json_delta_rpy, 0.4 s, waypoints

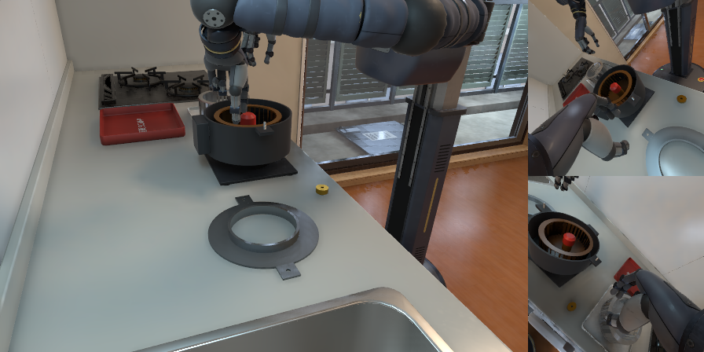R 417 -124 206, 0 0 -100, 98 22 0, 33, tips 15 23 124, 24 70 125, 7 71 126, -10 40 66, -22 39 60. L 590 268 202, -1 4 -100, 35 94 3, 50, tips 15 -14 124, 24 -79 125, 6 -79 125, -10 -40 66, -21 -39 59. Base. Camera 785 979 454, -29 -83 -47, -95 32 2

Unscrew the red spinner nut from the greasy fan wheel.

{"right": {"position": {"x": -0.7, "y": 0.3, "z": -0.8}, "rotation": {"roll": 0.0, "pitch": 0.1, "yaw": -0.4}, "grip": 0.33, "thumb": {"thumb_x": -0.8, "thumb_y": 0.2, "thumb_z": 0.1}, "index": {"index_x": 0.0, "index_y": -0.1, "index_z": 0.0}, "middle": {"middle_x": 0.0, "middle_y": -0.5, "middle_z": -0.1}, "ring": {"ring_x": -0.1, "ring_y": -1.0, "ring_z": -1.0}, "little": {"little_x": 0.7, "little_y": 0.8, "little_z": -0.8}}, "left": {"position": {"x": -34.6, "y": -82.4, "z": -12.6}, "rotation": {"roll": -1.3, "pitch": 0.1, "yaw": -44.6}, "grip": 0.53, "thumb": {"thumb_x": 0.1, "thumb_y": -0.1, "thumb_z": 0.0}, "index": {"index_x": 0.0, "index_y": -0.6, "index_z": -0.1}, "middle": {"middle_x": 0.0, "middle_y": 0.4, "middle_z": 0.0}, "ring": {"ring_x": 0.0, "ring_y": 0.0, "ring_z": 0.1}, "little": {"little_x": 0.6, "little_y": 0.1, "little_z": -1.4}}, "base": {"forward": -0.1, "left": 0.0, "turn_left": 0.0}}
